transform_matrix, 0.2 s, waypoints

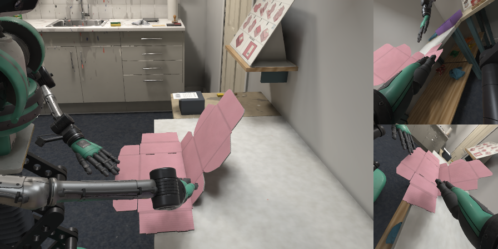R 423 -350 876, 11 10 -99, 35 93 13, 29, tips 56 104 74, 27 143 97, 5 154 102, -18 145 97, -40 121 88. L 244 -6 788, 21 -30 -93, -55 75 -37, 30, tips 55 -104 75, 27 -144 97, 5 -154 102, -17 -142 102, -40 -123 85. Base. Camera 279 -937 1415, 26 86 -43, 96 -28 1
right matrix: -0.930 0.350 0.110 0.423 0.361 0.928 0.098 -0.350 -0.068 0.131 -0.989 0.876; gripper: 0.029; thumb: 0.056 0.104 0.074; index: 0.027 0.143 0.097; middle: 0.005 0.154 0.102; ring: -0.018 0.145 0.097; little: -0.040 0.121 0.088
left matrix: -0.807 -0.551 0.212 0.244 -0.590 0.749 -0.302 -0.006 0.008 -0.369 -0.929 0.788; gripper: 0.030; thumb: 0.055 -0.104 0.075; index: 0.027 -0.144 0.097; middle: 0.005 -0.154 0.102; ring: -0.017 -0.142 0.102; little: -0.040 -0.123 0.085
base: 0.000 0.000 0.000

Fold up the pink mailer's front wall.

right matrix: -0.931 0.349 0.103 0.421 0.359 0.928 0.099 -0.349 -0.061 0.129 -0.990 0.876; gripper: 0.030; middle: 0.004 0.153 0.103; little: -0.040 0.123 0.085
left matrix: -0.869 -0.461 0.178 0.220 -0.494 0.805 -0.328 0.007 0.008 -0.373 -0.928 0.786; thumb: 0.056 -0.103 0.075; middle: 0.005 -0.153 0.102; ring: -0.017 -0.144 0.098
